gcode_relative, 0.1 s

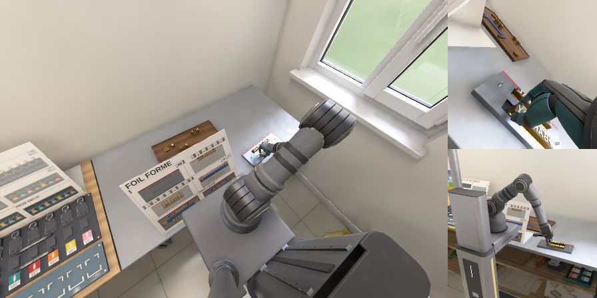R 240 -300 33, 10 0 -99, 99 10 10, 5, tips 13 27 105, 13 52 106, 6 36 57. Base. Head -34 58. Camera -4 118 767, 44 -30 -84, -57 -82 0

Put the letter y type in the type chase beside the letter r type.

G91 G1 X0.1 Y-0.4 Z-1.2 A0.1 B0.8 C0.0 S0.0
